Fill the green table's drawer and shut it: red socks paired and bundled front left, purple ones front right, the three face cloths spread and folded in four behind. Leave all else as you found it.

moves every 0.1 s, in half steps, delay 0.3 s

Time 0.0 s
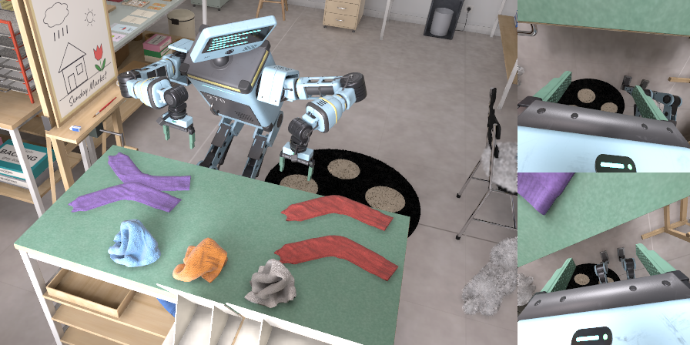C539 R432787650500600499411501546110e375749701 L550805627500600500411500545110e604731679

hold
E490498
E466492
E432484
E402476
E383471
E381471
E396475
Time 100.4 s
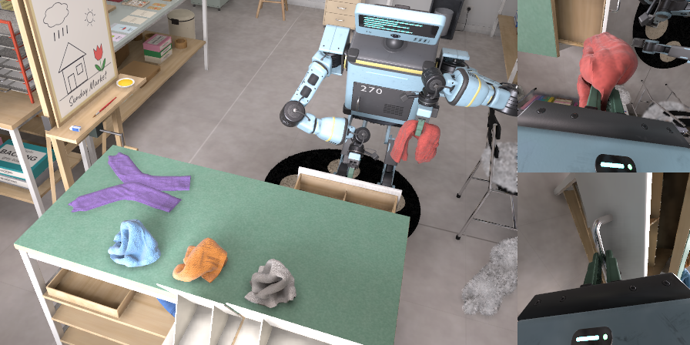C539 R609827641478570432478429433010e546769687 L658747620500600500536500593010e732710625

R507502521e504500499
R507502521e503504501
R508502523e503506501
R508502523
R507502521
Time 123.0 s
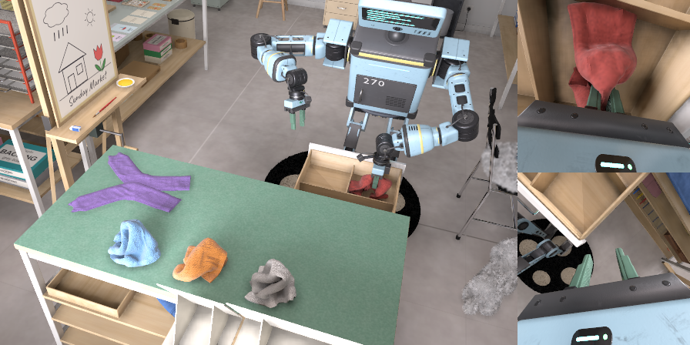C539 R553787686510597476425491434043e511731768 L638832644500600500531500595010e709748641

L484502507
L484504507
L483504506
L483502506
L483502506
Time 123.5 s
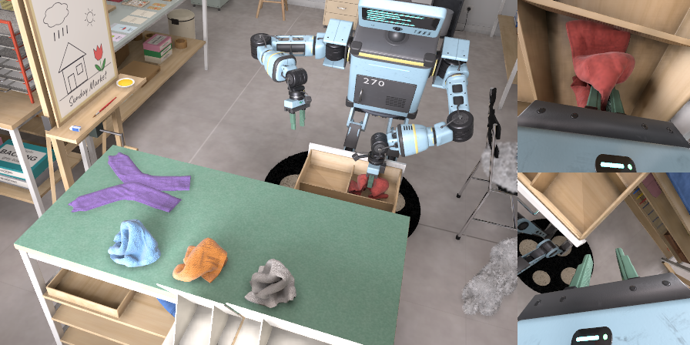C539 R554787686510597476425491434043e511731768 L633832646501600500531500595010e705749642

L483502506
L485502505
L490502503
hold
hold
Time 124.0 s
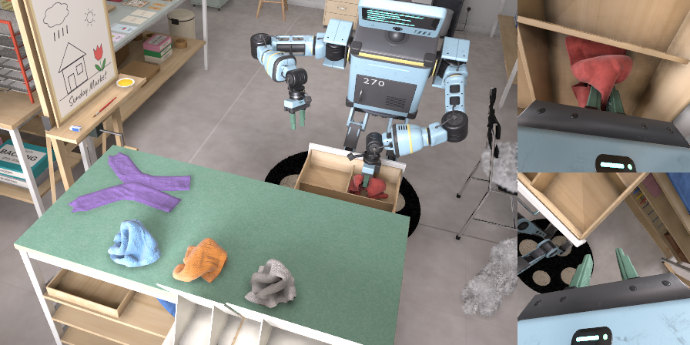C539 R554787686510597476425491434043e511732768 L629833647501600500531500595010e700751643

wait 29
L500502500
hold
L500504500
L500506500
L500506500
L500504500
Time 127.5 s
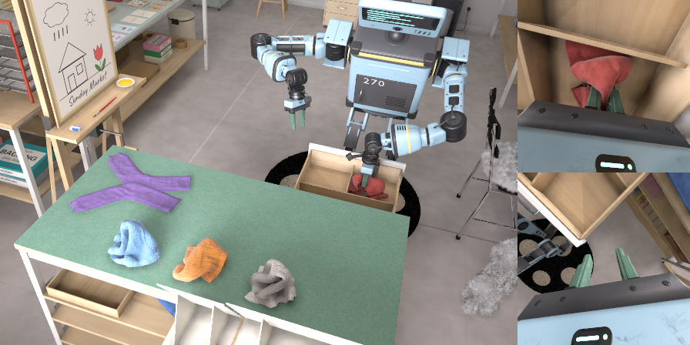C539 R554787686510597476425491434043e511732768 L628834647500600500531500595010e699751644

L501504502
L501506502
hold
L500504500
L498504501
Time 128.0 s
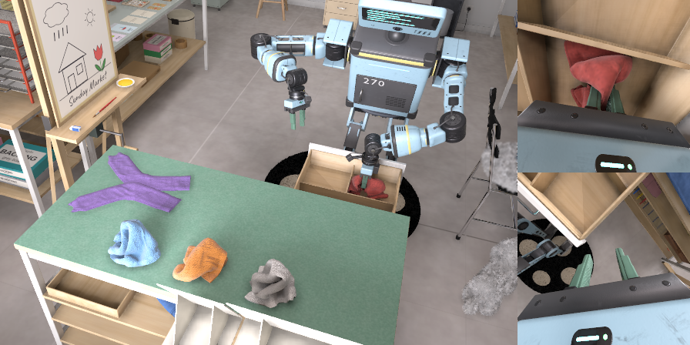C539 R554787686510597476425491434043e511731768 L628835647500600500531500595010e699752644

L498506501
L500504500
L500504500
L500504500
L500504500
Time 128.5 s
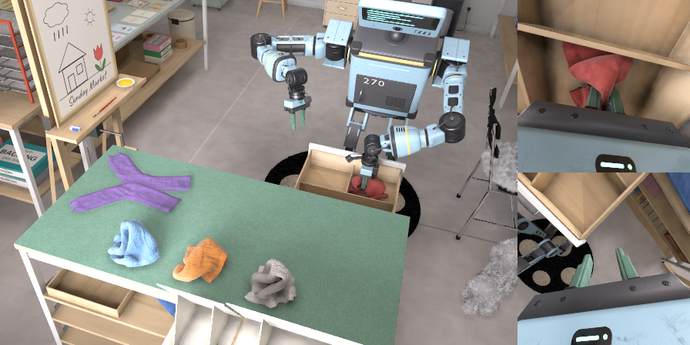C539 R554787686510597476425491434043e511731768 L628836647500600500531500595010e698753644

L500504500
hold
hold
hold
hold
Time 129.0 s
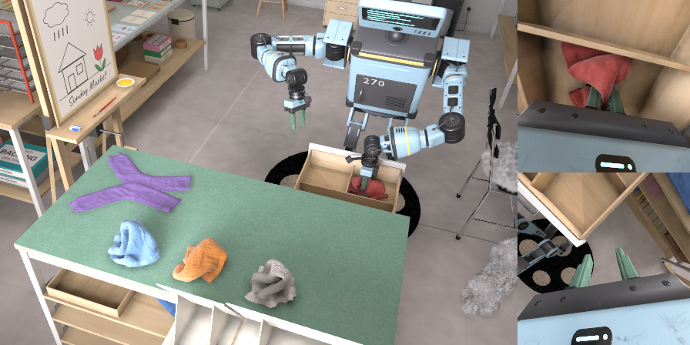C539 R554787686510597476425491434043e511731768 L628837647500600500531500595010e698753644

hold
L500502500
L500504500
hold
hold
L500504500
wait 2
L506502498
